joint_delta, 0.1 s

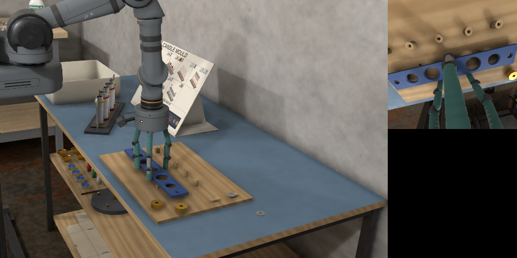R joints 93 -83 61 115 -4 5 -37, 368 -212 30, 0 0 -100, 50 -87 0, 84. Torso joints 868. Base. Camera -215 -1425 693, 48 80 -37, 87 -50 5

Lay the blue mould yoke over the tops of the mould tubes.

R500500500500500500500487 B500500500
